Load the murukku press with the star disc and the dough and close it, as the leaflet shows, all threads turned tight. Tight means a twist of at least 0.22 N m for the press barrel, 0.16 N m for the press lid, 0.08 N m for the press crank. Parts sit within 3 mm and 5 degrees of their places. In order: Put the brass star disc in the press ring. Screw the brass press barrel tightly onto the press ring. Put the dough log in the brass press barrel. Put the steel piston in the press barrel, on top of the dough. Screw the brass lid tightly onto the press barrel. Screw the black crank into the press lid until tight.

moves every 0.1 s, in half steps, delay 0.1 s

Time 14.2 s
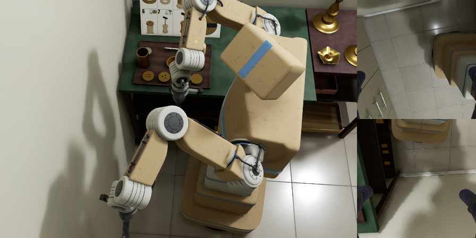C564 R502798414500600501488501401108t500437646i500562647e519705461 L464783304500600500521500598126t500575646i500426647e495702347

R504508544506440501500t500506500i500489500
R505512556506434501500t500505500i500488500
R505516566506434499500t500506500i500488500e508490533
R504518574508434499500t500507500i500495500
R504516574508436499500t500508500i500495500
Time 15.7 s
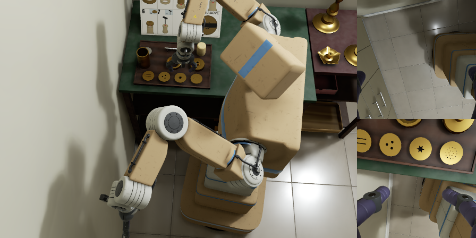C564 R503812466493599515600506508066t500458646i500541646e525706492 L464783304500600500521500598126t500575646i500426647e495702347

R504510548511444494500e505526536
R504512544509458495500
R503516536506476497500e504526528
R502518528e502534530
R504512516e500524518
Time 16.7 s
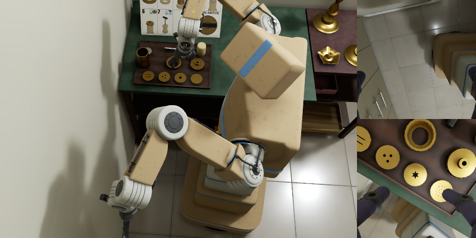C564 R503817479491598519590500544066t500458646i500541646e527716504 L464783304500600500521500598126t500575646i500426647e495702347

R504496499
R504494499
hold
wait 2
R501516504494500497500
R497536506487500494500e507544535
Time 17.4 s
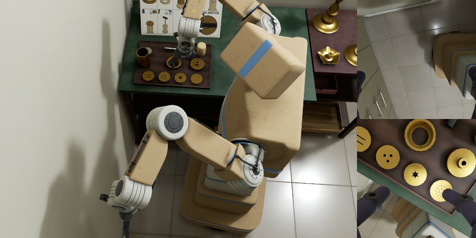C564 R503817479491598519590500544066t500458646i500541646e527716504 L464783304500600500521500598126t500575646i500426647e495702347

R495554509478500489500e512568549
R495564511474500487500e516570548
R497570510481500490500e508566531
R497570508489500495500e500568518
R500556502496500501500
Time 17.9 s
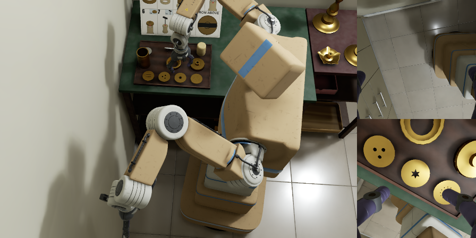C564 R502832481500600502590499544066t500458646i500541646e530731514 L464783304500600500521500598126t500575646i500426647e495702347

R502540500
R502522498
hold
R504498499
hold
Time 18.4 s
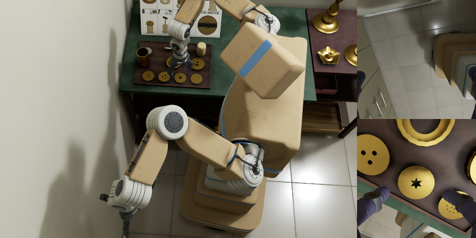C564 R502841481500600500590500544066t500458646i500541646e529739515 L464783304500600500521500598126t500575646i500426647e495702347

R502500500
R502514498
R502532498
R502540498
R502536500
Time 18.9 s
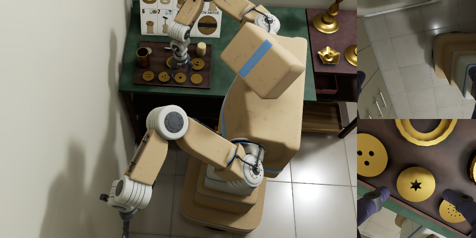C564 R502845481500600500590500544066t500458646i500541646e529742514 L464783304500600500521500598126t500575646i500426647e495702347

R504522499e502530502
R504508499e504522503
Re502510502
R502500500
hold
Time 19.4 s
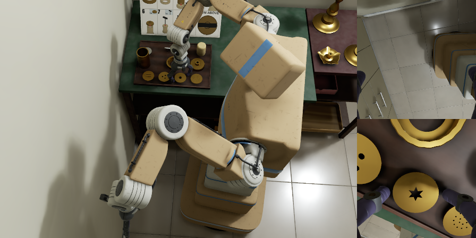C564 R502850481500600500590500544066t500458646i500541646e529747514 L464783304500600500521500598126t500575646i500426647e495702347

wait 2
R502498500t500506500i500494501
Rt500512500i500488500
Rt500512500
Rt500501500i500497500
Rt500500499i500497500
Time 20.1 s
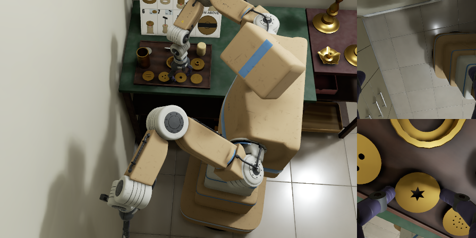C564 R502850481500600500590500544054t500466646i500536647e529747514 L464783304500600500521500598126t500575646i500426647e495702347

hold
Rt500504500i500496500
hold
Rt500503500
R502498500
R502492500
R502484500
R499470506
R496458515
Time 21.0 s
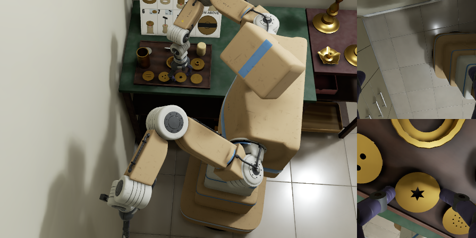C564 R502849481500600500590500544054t500465646i500536647e529746515 L464783304500600500521500598126t500575646i500426647e495702347

R495458523511500505500
R492466529522500511500
R487474536530500514500
R485478542534500516500
R485482542535500518500
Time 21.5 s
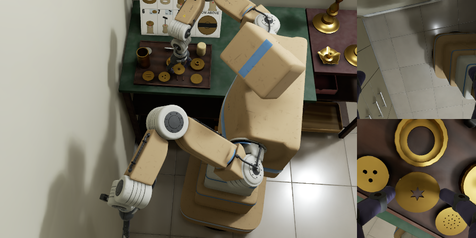C564 R499840488494599513590500544054t500465646i500536647e529740515 L464783304500600500521500598126t500575646i500426647e495702347

R487486538532500516500
R488494534524500511500
R491502527515500506500
R496502517
hold
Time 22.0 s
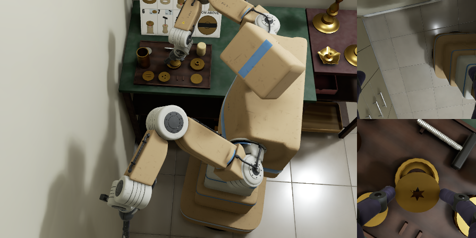C564 R495838499483592536590500544054t500465646i500536647e525740510 L464783304500600500521500598126t500575646i500426647e495702347

hold
hold
R499506506
R496514513
R496520513
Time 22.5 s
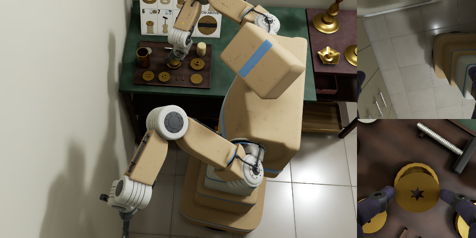C564 R494840500483591537590499544054t500465646i500536647e525741510 L464783304500600500521500598126t500575646i500426647e495702347

R497520506
R500520502
R502518500t500502500i500497500
R504512497t500501500i500499500
Rt500499500i500501500
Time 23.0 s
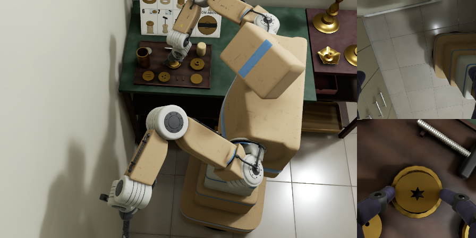C564 R494846502483591537590499544054t500465646i500537647e525745510 L464783304500600500521500598126t500575646i500426647e495702347

Rt500497500i500503500
R502496500t500495500i500505500
Rt500495500i500503500
hold
hold
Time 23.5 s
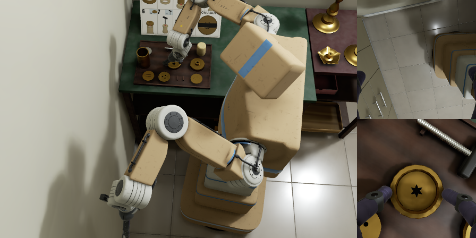C564 R494846502483591537590500544064t500460646i500541647e525745510 L464783304500600500521500598126t500575646i500426647e495702347

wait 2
R494476501505474489500t500497500i500502500
R486454500510446481500e495460495
R472446500509430475500t500498500e499450496
R456448502507424473500e506460503
R438450502499424476500e511476511
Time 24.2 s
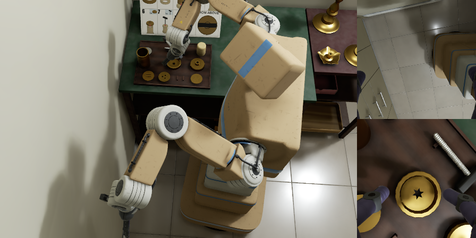C564 R490839502482592535571487570068t500457646i500542647e525738510 L464783304500600500521500598126t500575646i500426647e495702347

R426452504493426479500e511484511
R414450505490434483500e502488500
R410448506487450490500e490490485
R416452503481466496500
R430462501480484501500
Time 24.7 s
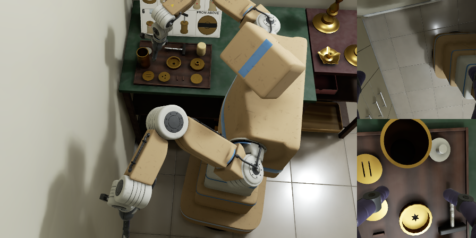C564 R470826503482597518517485597068t500457646i500542647e526733510 L464783304500600500521500598126t500575646i500426647e495702347

R444476501480518505500
R462490501485546506500
R482498500493538505500
R496498499498516502500
hold
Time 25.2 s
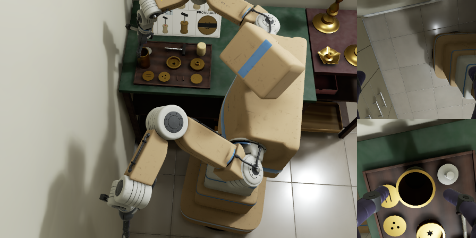C564 R456822503480598506531500595068t500457646i500542647e521735505 L464783304500600500521500598126t500575646i500426647e495702347

hold
hold
hold
R506514499
R508532499
R506540499
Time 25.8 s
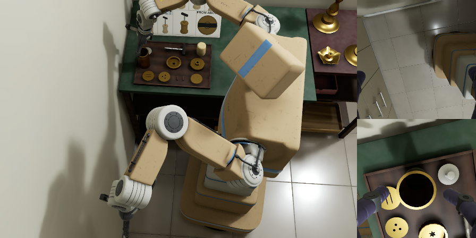C564 R456823503480598507532500595068t500457646i500542647e521735504 L464783304500600500521500598126t500575646i500426647e495702347

R504536499
R504522499
R504506499
hold
Rt500506500i500494500
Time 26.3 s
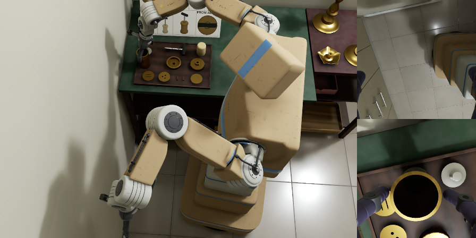C564 R456831503480598507532500595068t500457646i500542647e520740504 L464783304500600500521500598126t500575646i500426647e495702347

Rt500512500i500488500
Rt500512500i500488500
Rt500503499i500496499
Rt500513497i500479495
Rt500525492i500463486
Rt500532489i500455481
hold
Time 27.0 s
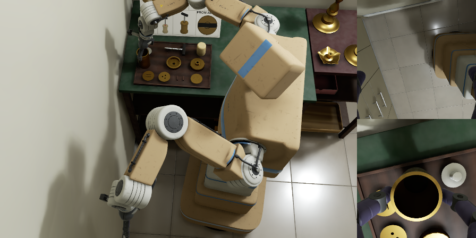C564 R456831503480598507532500595052t500465646i500534646e520740504 L464783304500600500521500598126t500575646i500426647e495702347

Rt500533488i500454480
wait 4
R504494499
hold
hold
R504494497
hold
R506490497
R512474498
R526456499
R556452497500492500500
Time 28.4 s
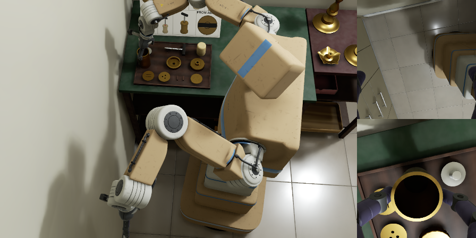C564 R457829503480598507532500595051t500466645i500534646e521739505 L464783304500600500521500598126t500575646i500426647e495702347

R586456495500482500500
R604468494500478498500
R608480494500478498500
R608486496500476498500
R600488495500474498500
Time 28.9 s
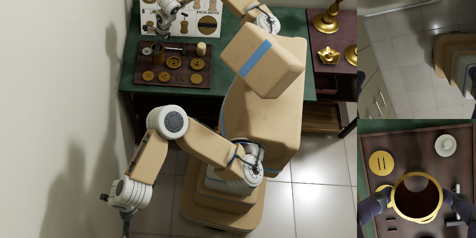C564 R478821502479598505519499598051t500466645i500534646e537732521 L464783304500600500521500598126t500575646i500426647e495702347

R580496494500482498500
R554504495
R528504496
hold
hold
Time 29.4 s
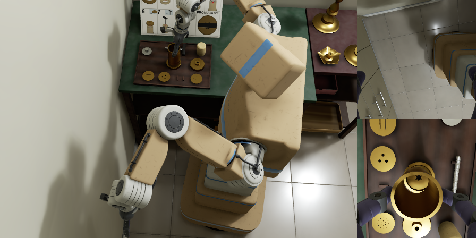C564 R495821501479598502507499600051t500466645i500534646e550733529 L464783304500600500521500598126t500575646i500426647e495702347

hold
hold
hold
R502496498
hold
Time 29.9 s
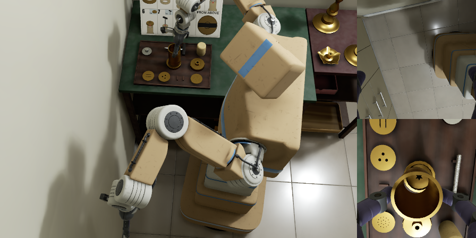C564 R495821501479598502507500600051t500466645i500534646e550733529 L464783304500600500521500598126t500575646i500426647e495702347

hold
hold
R499504504
R495514509
R497518508
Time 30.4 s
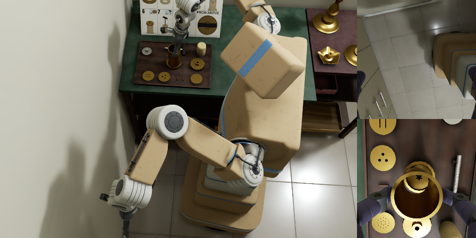C564 R495822501479598502507500600051t500466645i500534646e550733529 L464783304500600500521500598126t500575646i500426647e495702347

R499516506
R500514502
R502512498500500500500
R502508498498500488500e472494484
R498502498499500478500
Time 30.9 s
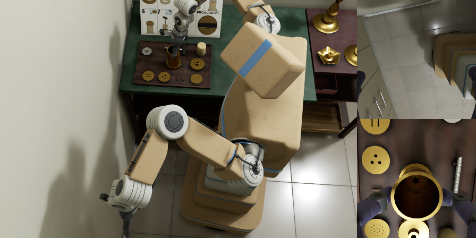C564 R494828503480598502507500600051t500466645i500534646e549736529 L464783304500600500521500598126t500575646i500426647e495702347

R498502498498500472500
R498504498498508472500
R500504498496544482500
R502504498497582494500
R504504499500602500500
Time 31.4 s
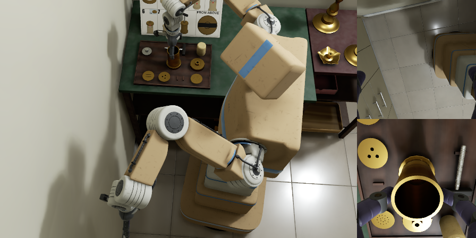C564 R493828503499600500519500598051t500466645i500535646e538734522 L464783304500600500521500598126t500575646i500426647e495702347

R504504499500608500500
R504504499500608500500
R502504498498610500500e496504497
R504504497498610500500
R504504497498610500500e496506497
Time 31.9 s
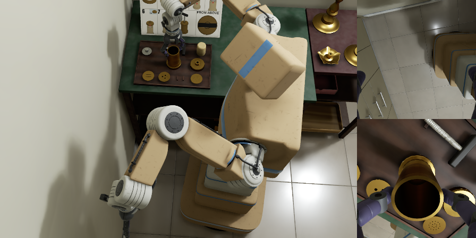C564 R493828503500600501591500542051t500467645i500535646e538737522 L464783304500600500521500598126t500575646i500426647e495702347

R504504497498610500500e496504497
R504504497500610500500e493500495
R504504497500608500500
R504504497498606500500e498502498
R504504497498610502500
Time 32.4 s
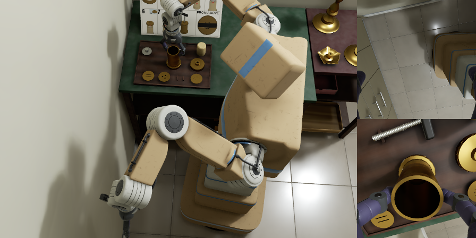C564 R493828503500600501586500449051t500467645i500535646e538737522 L464783304500600500521500598126t500575646i500426647e495702347

R504504497500610500500e498504500
R504504497500610500500e493504495
R504504497500610500500e496500497
R504504497500610502500
R504504497500606502500e498510498
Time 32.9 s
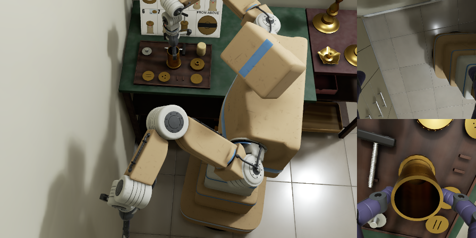C564 R493828503500600500505500400051t500466645i500535646e538737522 L464783304500600500521500598126t500575646i500426647e495702347

R504504497500608500500e493502495
R502504498500608500500
R502504498500610500500e496506497
R502504498500610500500e496498497
R502504498500608500500
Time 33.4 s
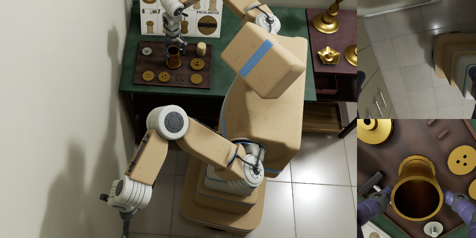C564 R493828503500600500421500439051t500466645i500534646e538738523 L464783304500600500521500598126t500575646i500426647e495702347

R502504498500608500500e496510499
R502504498500608500500e496502499
R502504498500602500500
R502504498500568500500
R504504497500528500500
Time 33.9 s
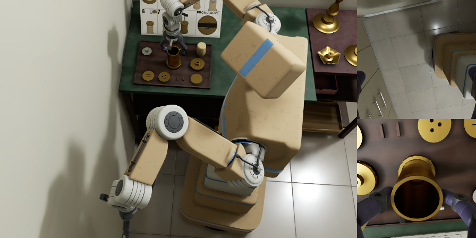C564 R493829503500600500404500529051t500466645i500534646e538738523 L464783304500600500521500598126t500575646i500426647e495702347

hold
hold
R502500498t500525493i500463487
R502496498t500509499i500487498
R502496498t500499500i500501500
Rt500497500i500503500
